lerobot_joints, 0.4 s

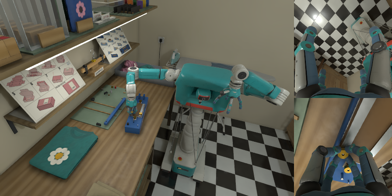R joints 25 87 -16 106 -90 96 128, 384 -491 909, -1 1 -100, 23 97 1, 16, tips 0 -14 123, 14 0 123, 0 15 123, -14 0 122. L joints 106 47 -52 94 -66 116 -11, 399 131 1164, 1 0 -100, 0 -100 0, 126, tips 0 73 123, 73 0 123, 0 -73 123, -73 0 123. Torso joints 383. Base. Camera 1323 -93 1773, -78 -23 -58, -31 95 4
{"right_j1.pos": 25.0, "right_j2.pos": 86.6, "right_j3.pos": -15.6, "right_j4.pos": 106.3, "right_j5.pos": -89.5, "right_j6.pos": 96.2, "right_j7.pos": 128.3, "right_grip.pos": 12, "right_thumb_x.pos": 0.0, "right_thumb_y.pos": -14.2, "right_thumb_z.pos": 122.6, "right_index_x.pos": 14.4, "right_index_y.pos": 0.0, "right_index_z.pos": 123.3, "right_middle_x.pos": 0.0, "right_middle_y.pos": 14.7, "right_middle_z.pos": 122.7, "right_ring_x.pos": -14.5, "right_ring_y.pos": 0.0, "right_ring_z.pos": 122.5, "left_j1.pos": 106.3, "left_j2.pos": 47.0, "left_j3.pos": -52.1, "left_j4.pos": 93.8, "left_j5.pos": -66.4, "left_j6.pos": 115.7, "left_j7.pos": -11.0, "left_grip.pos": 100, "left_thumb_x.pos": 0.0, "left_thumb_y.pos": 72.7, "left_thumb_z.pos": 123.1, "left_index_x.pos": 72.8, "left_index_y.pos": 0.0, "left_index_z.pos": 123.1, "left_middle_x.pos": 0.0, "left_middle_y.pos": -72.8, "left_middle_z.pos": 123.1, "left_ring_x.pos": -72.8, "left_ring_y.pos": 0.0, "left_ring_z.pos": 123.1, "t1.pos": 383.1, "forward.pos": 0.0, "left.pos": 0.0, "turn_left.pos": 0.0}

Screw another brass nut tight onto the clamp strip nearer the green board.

{"right_j1.pos": 25.4, "right_j2.pos": 86.4, "right_j3.pos": -15.8, "right_j4.pos": 106.1, "right_j5.pos": -89.6, "right_j6.pos": 96.5, "right_j7.pos": 128.8, "right_grip.pos": 15, "right_thumb_x.pos": 0.0, "right_thumb_y.pos": -16.7, "right_thumb_z.pos": 122.7, "right_index_x.pos": 17.0, "right_index_y.pos": 0.0, "right_index_z.pos": 123.6, "right_middle_x.pos": 0.0, "right_middle_y.pos": 17.2, "right_middle_z.pos": 122.8, "right_ring_x.pos": -16.8, "right_ring_y.pos": 0.0, "right_ring_z.pos": 122.6, "left_j1.pos": 106.3, "left_j2.pos": 47.0, "left_j3.pos": -52.0, "left_j4.pos": 93.8, "left_j5.pos": -66.4, "left_j6.pos": 115.7, "left_j7.pos": -11.1, "left_grip.pos": 100, "left_thumb_x.pos": 0.0, "left_thumb_y.pos": 72.7, "left_thumb_z.pos": 123.1, "left_index_x.pos": 72.8, "left_index_y.pos": 0.0, "left_index_z.pos": 123.1, "left_middle_x.pos": 0.0, "left_middle_y.pos": -72.8, "left_middle_z.pos": 123.1, "left_ring_x.pos": -72.8, "left_ring_y.pos": 0.0, "left_ring_z.pos": 123.1, "t1.pos": 383.0, "forward.pos": 0.2, "left.pos": 0.0, "turn_left.pos": 0.0}
